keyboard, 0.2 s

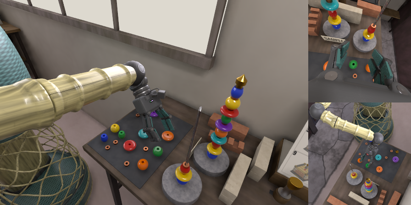R 41 454 413, 46 75 -48, -71 0 -70, 66. Camera 605, 2 61 79, 100 -3 0

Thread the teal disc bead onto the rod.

> a20 f14 w38
